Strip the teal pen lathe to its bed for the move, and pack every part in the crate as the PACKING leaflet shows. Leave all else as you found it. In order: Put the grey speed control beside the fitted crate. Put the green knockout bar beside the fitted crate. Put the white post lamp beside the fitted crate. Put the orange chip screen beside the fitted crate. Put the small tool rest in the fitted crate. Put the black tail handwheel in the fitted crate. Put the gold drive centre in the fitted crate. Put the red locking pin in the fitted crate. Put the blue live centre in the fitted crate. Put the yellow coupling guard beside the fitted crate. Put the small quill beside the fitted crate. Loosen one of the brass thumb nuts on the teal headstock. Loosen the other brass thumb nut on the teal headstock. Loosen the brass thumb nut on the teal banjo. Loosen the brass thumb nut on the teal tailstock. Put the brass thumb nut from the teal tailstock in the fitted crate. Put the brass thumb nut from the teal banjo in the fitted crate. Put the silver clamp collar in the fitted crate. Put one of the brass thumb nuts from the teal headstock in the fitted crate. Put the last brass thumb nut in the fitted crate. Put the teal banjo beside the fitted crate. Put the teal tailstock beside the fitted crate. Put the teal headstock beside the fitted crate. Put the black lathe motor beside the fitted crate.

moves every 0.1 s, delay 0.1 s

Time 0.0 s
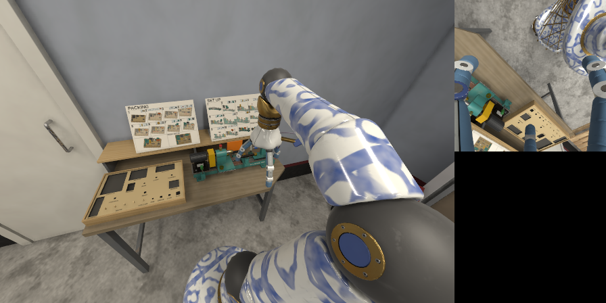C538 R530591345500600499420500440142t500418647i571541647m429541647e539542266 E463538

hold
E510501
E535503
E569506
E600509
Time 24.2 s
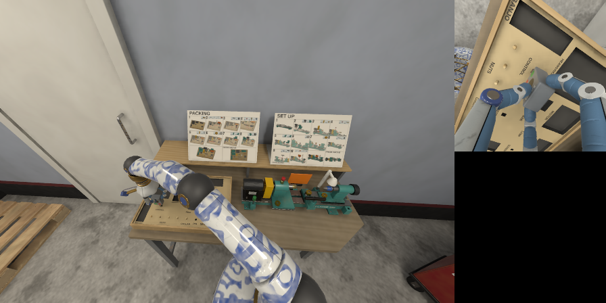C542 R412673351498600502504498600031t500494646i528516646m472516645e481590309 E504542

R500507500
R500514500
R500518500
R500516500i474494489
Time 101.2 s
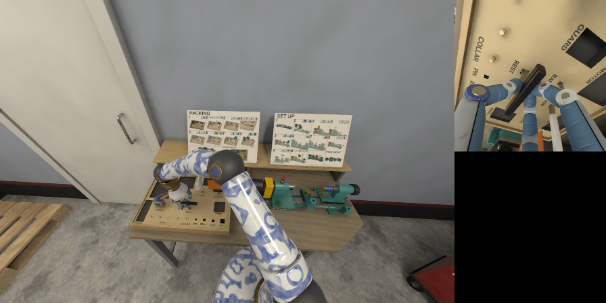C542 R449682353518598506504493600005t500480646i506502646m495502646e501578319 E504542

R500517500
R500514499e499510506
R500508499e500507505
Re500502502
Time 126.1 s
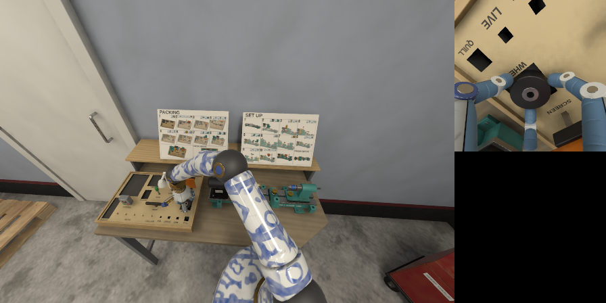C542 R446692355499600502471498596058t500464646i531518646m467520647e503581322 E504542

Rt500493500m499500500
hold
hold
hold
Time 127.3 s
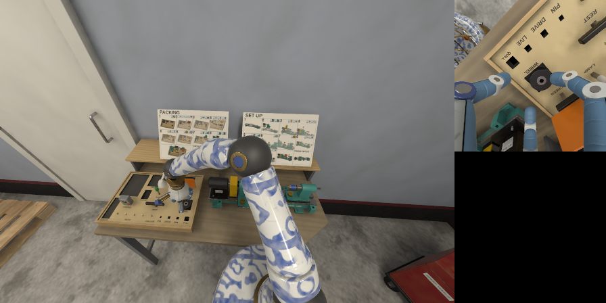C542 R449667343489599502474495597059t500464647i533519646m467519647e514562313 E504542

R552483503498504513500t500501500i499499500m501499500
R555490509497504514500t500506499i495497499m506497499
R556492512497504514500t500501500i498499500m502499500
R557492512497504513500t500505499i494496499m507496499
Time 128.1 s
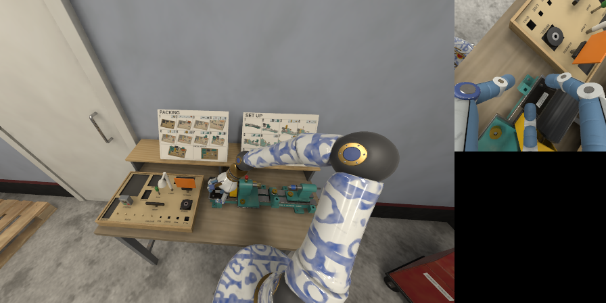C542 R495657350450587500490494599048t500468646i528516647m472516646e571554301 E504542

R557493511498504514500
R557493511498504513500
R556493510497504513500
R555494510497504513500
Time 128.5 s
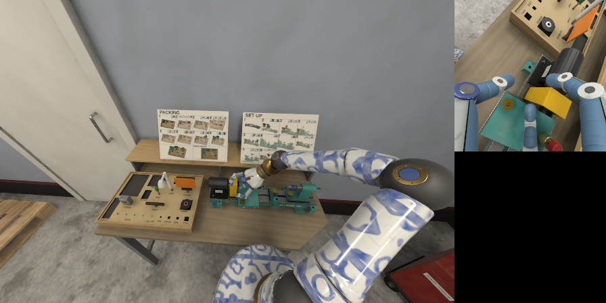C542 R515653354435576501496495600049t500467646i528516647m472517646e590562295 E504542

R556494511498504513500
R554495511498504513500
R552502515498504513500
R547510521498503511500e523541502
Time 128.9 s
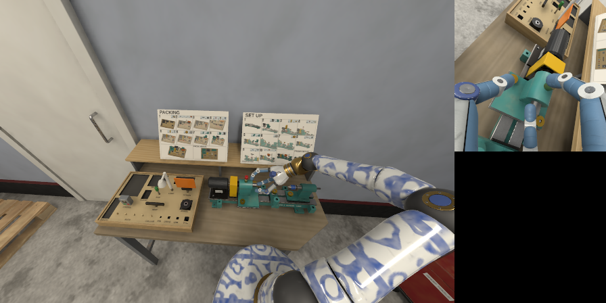C542 R538651359422562503502498600049t500467646i528517647m472517646e606575287 E504542

R536519525498502508500
R522525525499502505500
R510524521
R503517514
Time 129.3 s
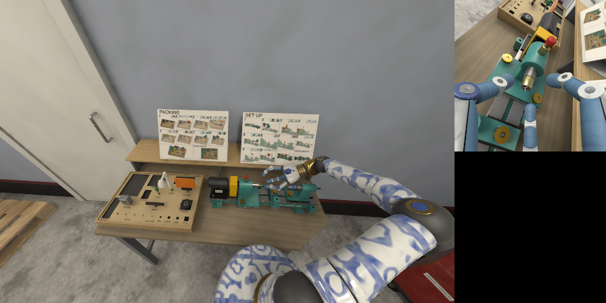C542 R552658369415553505506500600049t500467646i528517647m472517646e613591291 E504542

R500508507
R500503502
R500501500500500500500
R499500500
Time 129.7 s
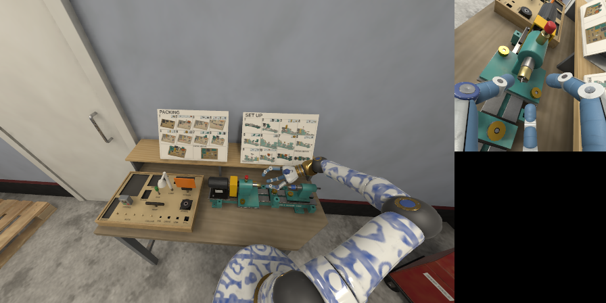C542 R552662371415553505506500600049t500467646i528517647m472517646e613595295 E504542

R498500500
R493503500
R488508500501501500500
R485510500
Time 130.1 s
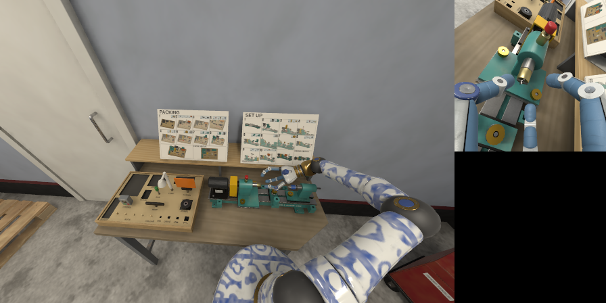C542 R550663371415553505506500600049t500467646i528517647m472517646e613595295 E504542

R485509501
R487508501
R490506501
R494503500
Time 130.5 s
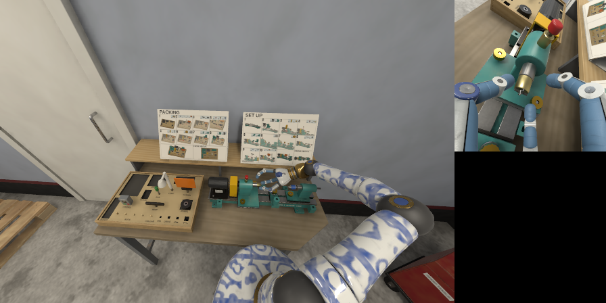C542 R545667372415553506507499600049t500467646i528517647m472517646e613597297 E504542

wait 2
Rt500502500i498498500m502499500
R500500500t500504500i496497500m504498500
Ri496497500
Rt500504500i495498500m504498500
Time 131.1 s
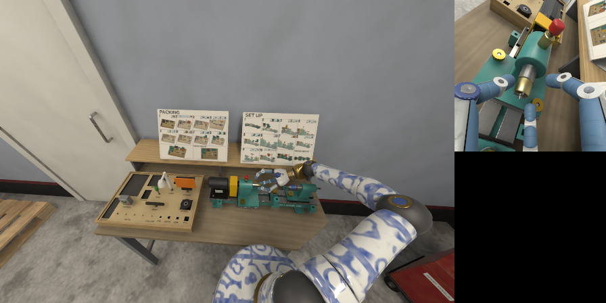C542 R543667372415553506507499600046t500469646i527515647m473516646e613597297 E504542

Rt500504500i495498500m504498500
Rt500504500i495498500m503498500
Rt500499500i496497500m503498500
Rt500498500i496497500m503498500
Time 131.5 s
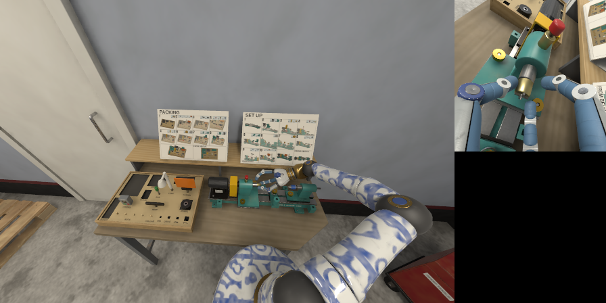C542 R543667372415553506507499600036t500473647i521513647m478513646e613597297 E504542

Ri496497500m503498500
Ri495497500m504498500
Ri495497500m504498500
Ri495497500m504498500
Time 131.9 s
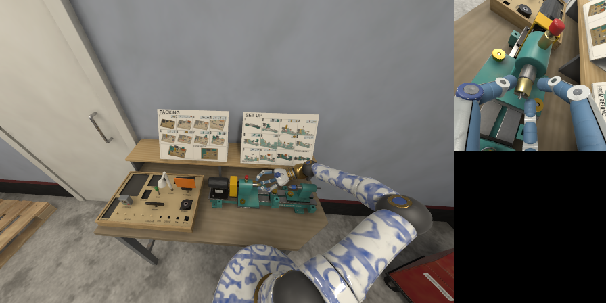C542 R543667372415553506507499600030t500471647i516509647m481511646e613597297 E504542

Ri495497500m504498500
Ri495497500m504498500
Ri495497500m504497500
Ri495497499m504497500
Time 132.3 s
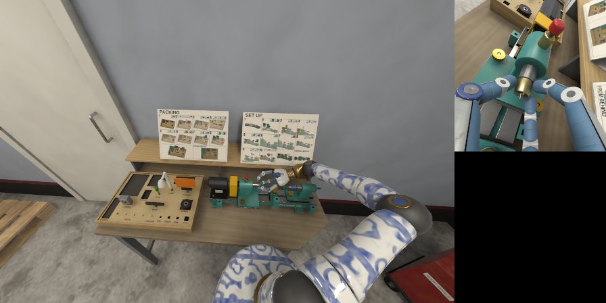C542 R543667372415553506507499600023t500471647i511506647m486509646e613597297 E504542

Ri499499499m504497500
Rm504498500
Rm504498500
Rm504497500
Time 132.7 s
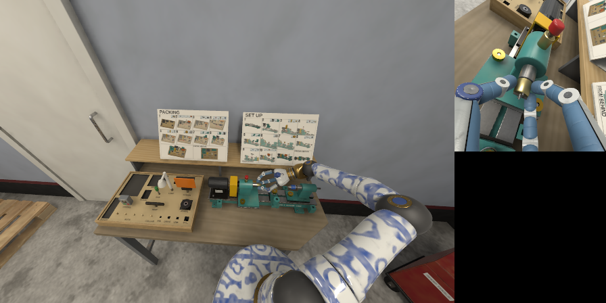C542 R543667372415553506507499600018t500471647i509505647m490506647e613597297 E504542

Rt500506498i493496496m506496496
Rt500519493i478488485m520488485
Rt500529485i468481471m530482471
Rt500532482i467480466m532480467
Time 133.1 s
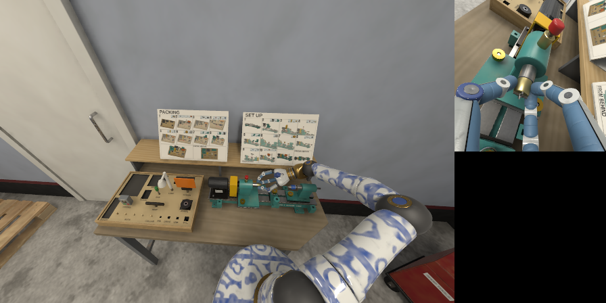C542 R543667372415553506507499600012t500473646i506504645m494505646e613597297 E504542

Rt500529485i469481470m529481471
Rt500522490i475484479m523484480
Rt500521491i476484480
hold
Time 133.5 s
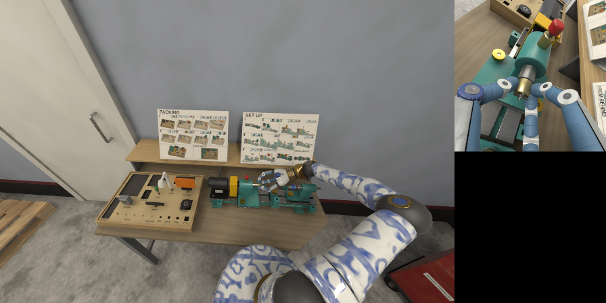C542 R543667372415553506507499600011t500474645i505505645m495505645e613597297 E504542

Ri476484479
hold
R501500500
Rt500522490m522484481
R502500500
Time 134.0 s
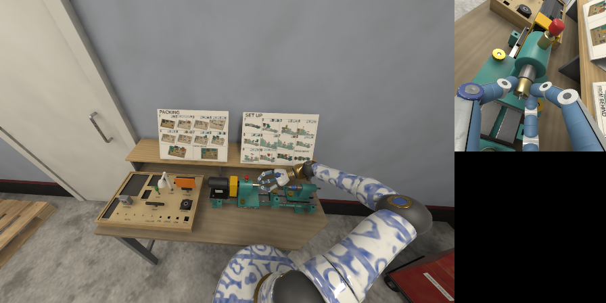C542 R544667372415553506507499600011t500474646i505505645m494505645e613597297 E504542

R503500500
R507500499
R512500499
R518500498
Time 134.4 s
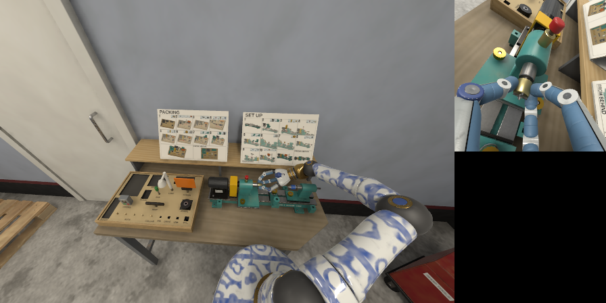C542 R545667372415553506507499600011t500474646i505505645m494505645e613597297 E504542

R521500498
R520500498
R515500499
R508500500
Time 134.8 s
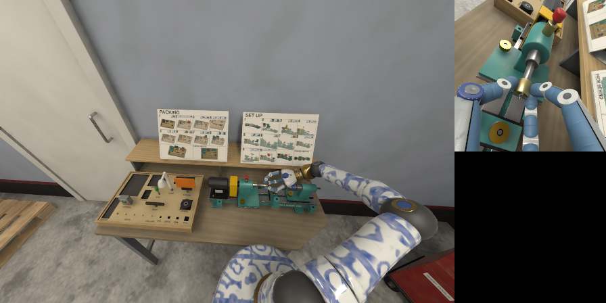C542 R553667371415553506507499600011t500474646i505505645m494505645e614598295 E504542

R503499500
hold
hold
Rm521483481
hold
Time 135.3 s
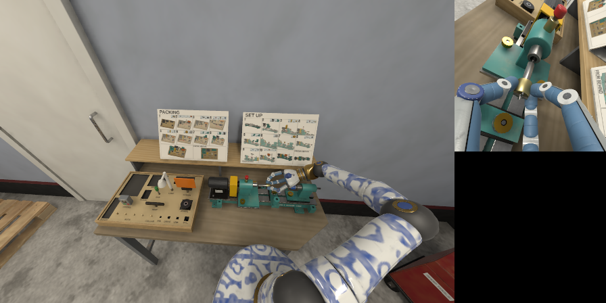C542 R555667371415553506507499600011t500474646i505505645m494505645e614598294 E504542

R499499500
hold
hold
R500500500
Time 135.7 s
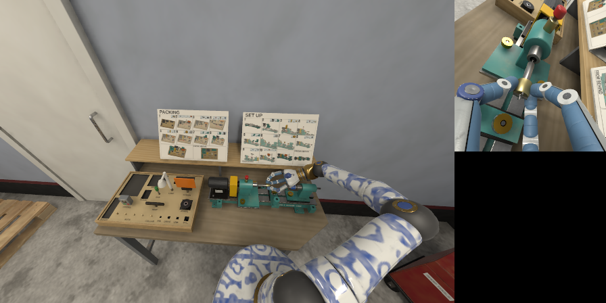C542 R555667371415553506507499600011t500474646i505504645m494504645e614598294 E504542

hold
R500498499
R499490493501500499500
R497480485503500497500e502480481
R491470475506498493500e500466470
R482464470509497490500t500525488i473483476m524481478
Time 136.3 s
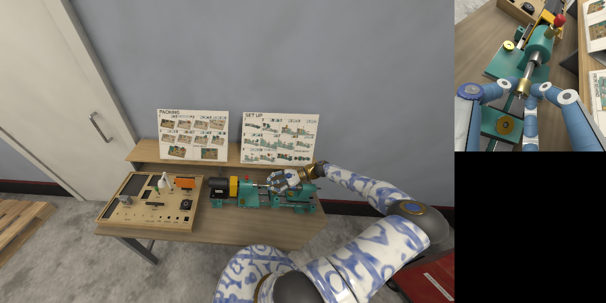C542 R554663368416554507507497600011t500474646i505504645m494504645e615594290 E504542

R468469470512496487500t500528485i471481471m527479473
R457480474513495485500t500531483i468480467m530478469
R449493481513494484500
R445502487513494484500
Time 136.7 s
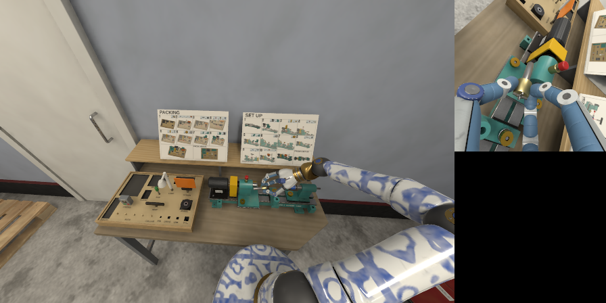C542 R542652356427567513499480598010t500474646i504504645m494504645e609574278 E504542

R443508491512494484500
R443510492512494484500
R442510492511493484500
R443510492510493484500
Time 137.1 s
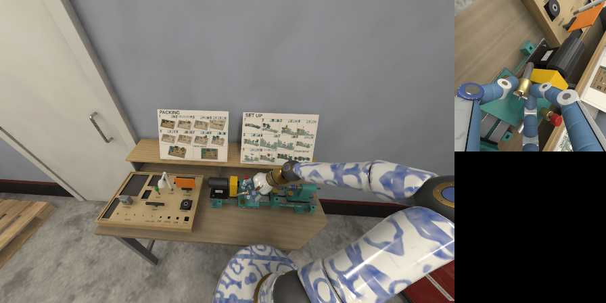C542 R520655352444580521484465592010t500474645i504504645m494504645e591557283 E504542

R449509494508494485500
R455508495507494486500
R459507495506494488500e433486504
R462505495505495489500e441492500
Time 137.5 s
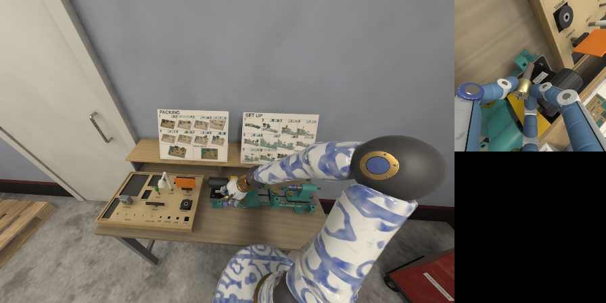C542 R499660349461588527467459585010t500474645i504504645m494504645e559544291 E504542

R465505495505495489500e444495497
R465505495505495489500e447498495
R461506494504495488500e450503496
R457507493505495487500e451507499
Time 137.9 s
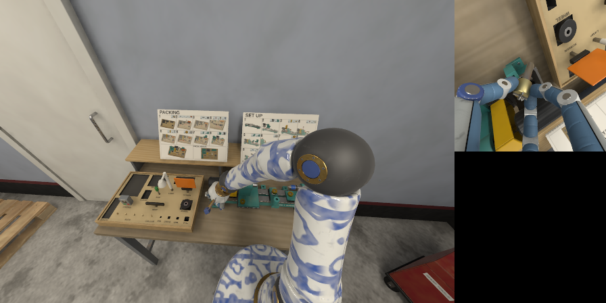C542 R483663347475591532453460578010t500474645i504504645m494504645e531543290 E504542

R452509493505494485500e452512503
R447510492505493483500e451518509
R444511492504492482500e450525513
R443511492503492481500m529478470
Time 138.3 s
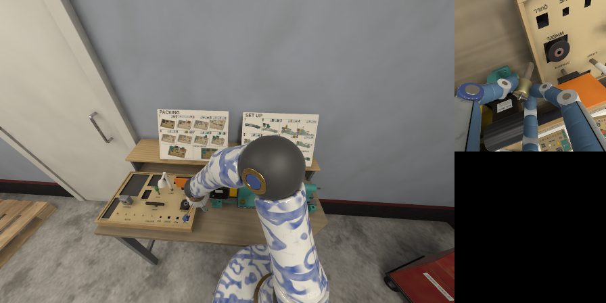C542 R465667345490593536439466572010t500474645i504504645m494504645e516547292 E504542

R443511492502492481500
R443512491501492481500
R446512491501492482500
R450511493501492483500
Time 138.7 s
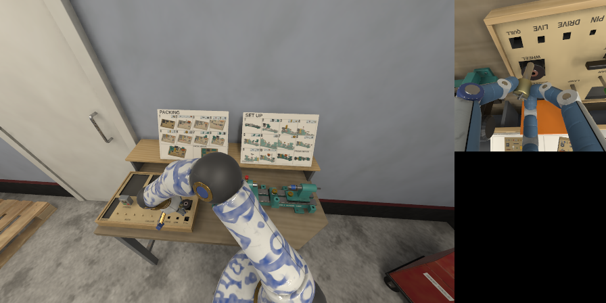C542 R442672342513591538424484563010t500474645i504504645m494504645e494563297 E504542

R460511495502494487500
R475513497502496492500
R489511498501498497500
R496505500
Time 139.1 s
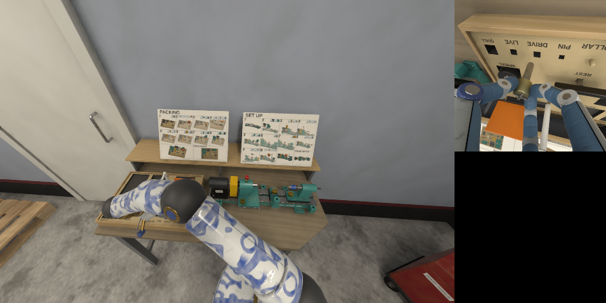C542 R426677339528587541417500555010t500474645i504504645m494504645e477581296 E504542

hold
hold
hold
R501500500
hold
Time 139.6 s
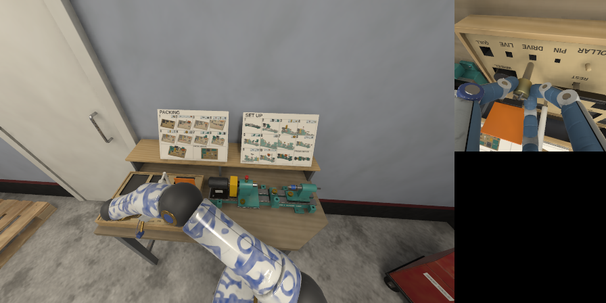C542 R424678339527587542416500555010t500474645i504504645m494504645e475583296 E504542

R500502500499500500500
R500504501497500501500
R501505501495500501500
R501505500496499501500
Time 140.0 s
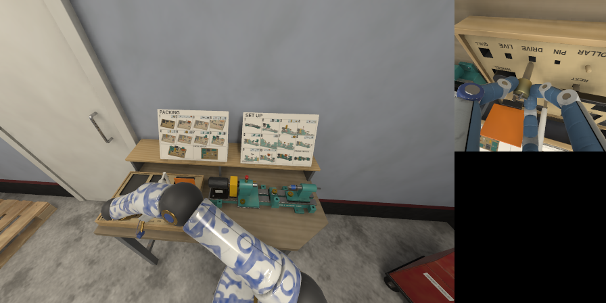C542 R424680339527588540416501555010t500474645i504504645m494504645e476584297 E504542

R501503500
R500501500499500500500
hold
hold
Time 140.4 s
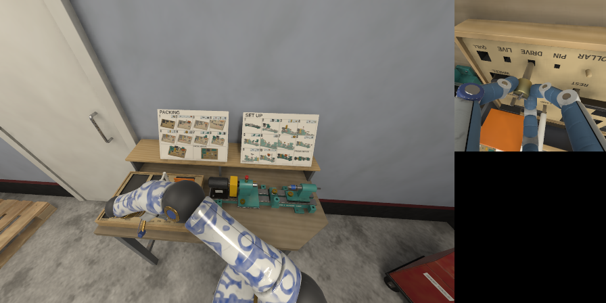C542 R425681339526589537416502554010t500474645i504504645m494504645e476584299 E504542

hold
R501500499
R501502500
R500503500
R500504500t501531482m528477471
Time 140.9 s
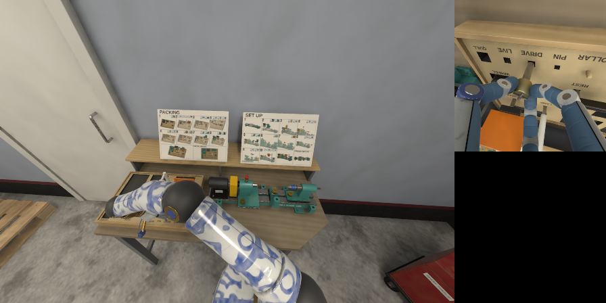C542 R425682339526589537416502555010t500474645i504504645m494504645e476585299 E504542

R500503500
hold
R500500500
hold
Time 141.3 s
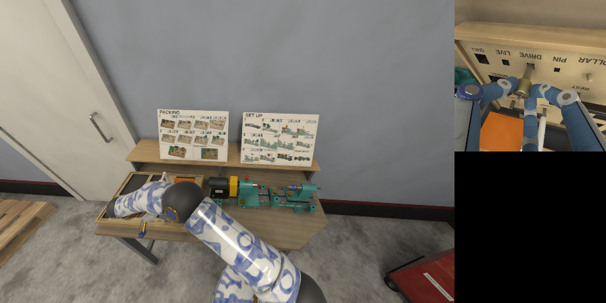C542 R425683339526589537416502554010t500474645i504505645m494504645e476585299 E504542

hold
R500507500
R500515500
R500518500
R500515500
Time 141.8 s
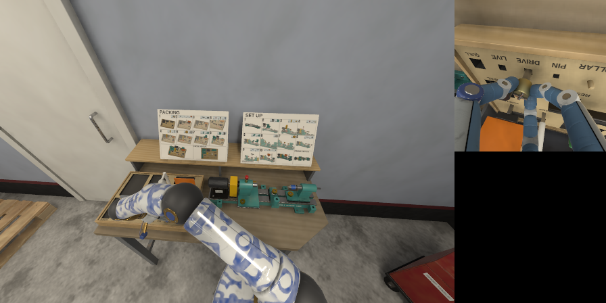C542 R425688339526589536416502554010t500474645i504505645m494504645e475587299 E504542

R501508499
hold
R500500500
hold
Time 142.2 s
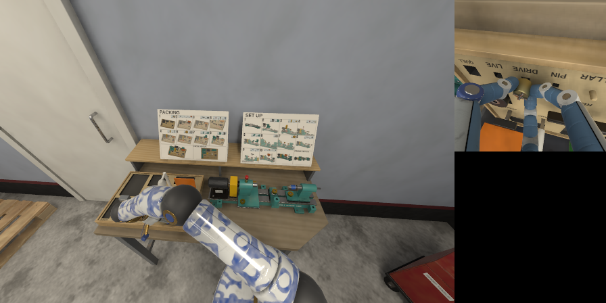C542 R425691339526589537416502554010t500474645i504505645m494504645e474590299 E504542

hold
R502499499t500524488i475484477m524483480
Rt500509497i491494494m508493495
R502498499t500499500i501500500m499500500
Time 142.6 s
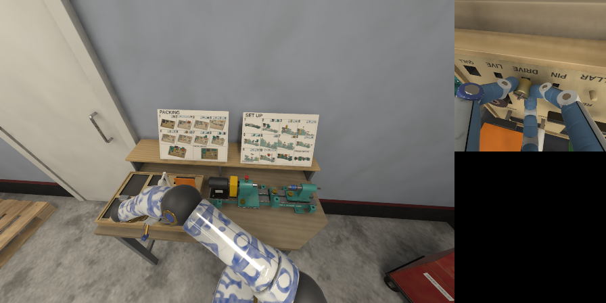C542 R425691339526589537416502554011t500474645i504505645m493504645e474589299 E504542

R503498498t500499500i501500500
R503498498t500499499i501501499m499500499
R504499498t500498500i501500499m499499499
R504499498i502500499m498499499
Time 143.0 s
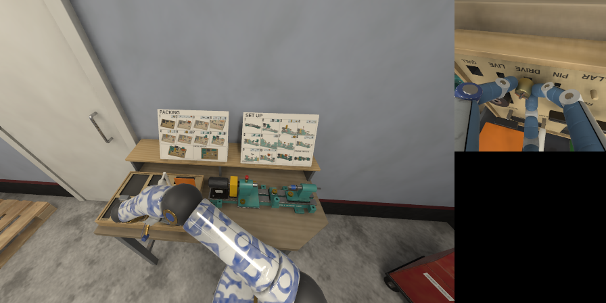C542 R426690338526589537416502554017t500472645i506508645m491508646e475588299 E504542

R503498498t500499500
Rt500502500i501497499m498496499
R502499499t500503500m499495499
Rt500504500i500496499m501495498
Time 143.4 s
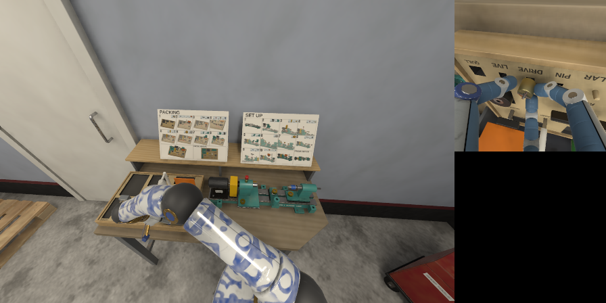C542 R426690338526589537416502554020t500473645i509509645m488508646e475587299 E504542

Rt500504500i499495499m502495498
R501498499t500504500m502495498
R501489498t500504500i498494498m502494498
R502478497500501500500m503494498
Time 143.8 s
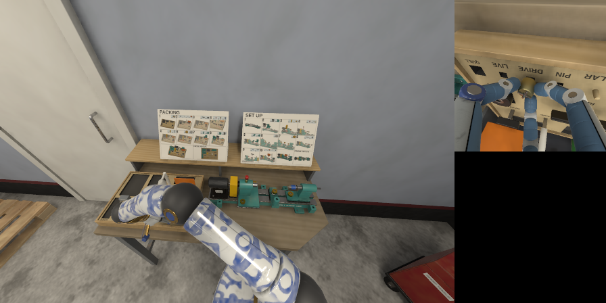C542 R426689338526589537416502554018t500476645i509509646m488507646e475587299 E504542

R512470501499504502500t500503500i497494498
R524468507498507503500t500503500i494495498m503501500
R536471512497511505500t500501500i504503501m496506501e532466511
R544476515497514505500t500499501i511508502m491508502e537467512
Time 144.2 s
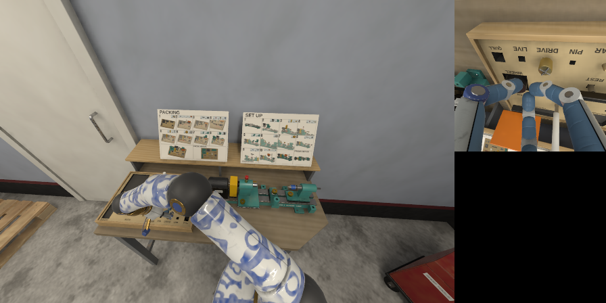C542 R435676340525591532422500562009t500480645i507503644m491504645e485574300 E504542

R549479517497515506500m491506502
R549480517497515506500t500498501i508505502
R549480517497515506500i504502501
R549480518497515505500m498501500
